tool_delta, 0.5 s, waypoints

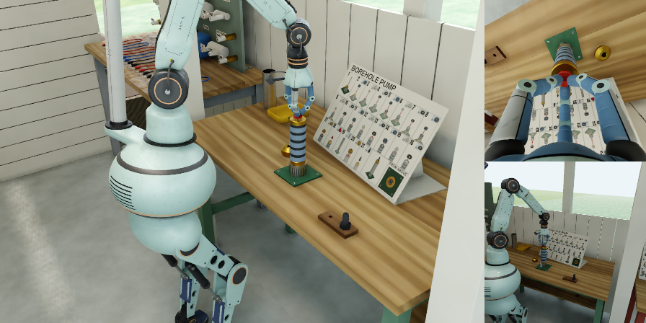R 143 644 1469, 0 100 1, 33 0 94, 8, tips 0 -13 146, 10 6 145, -10 5 145. Base. Camera 880, -3 49 87, 100 6 0

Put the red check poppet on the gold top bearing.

R501501503500500500492t500504498i496497498m504497497
